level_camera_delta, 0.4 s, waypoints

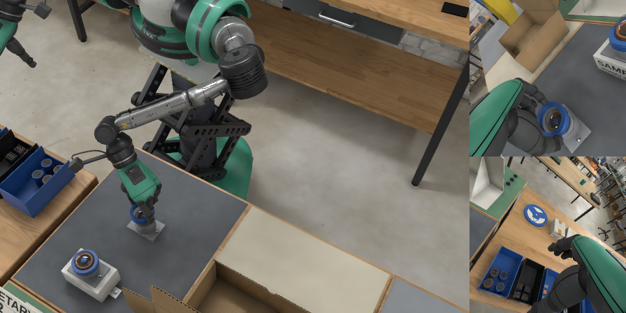R -508 800 863, 0 100 0, -63 0 -78, 96, tips 15 -12 123, 21 106 124, 4 106 125, -13 107 122, -28 104 102. L -228 1063 674, 0 100 -1, -66 1 75, 34, tips 15 -14 124, 15 -82 125, 6 -45 63, -10 -43 56, -22 -41 51. Base. Camera 2017, 0 78 62, 100 0 0

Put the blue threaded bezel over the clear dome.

R500500500 L501511500500500500485t501485498i501515498m500501501r500500500l500500500 B500500500
